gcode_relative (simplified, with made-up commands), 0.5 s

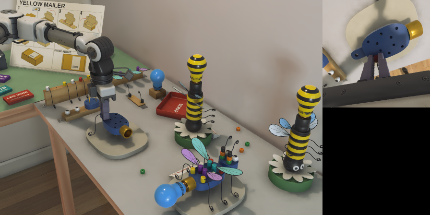R 614 -46 851, -1 -1 -100, -20 -98 1, 11. Base. Camera 134 -984 1493, 52 69 -51, 80 -60 0

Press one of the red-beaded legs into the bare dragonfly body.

G91 G1 X-0.4 Y0.0 Z-13.1 A0.0 B0.0 C0.0 S0.4
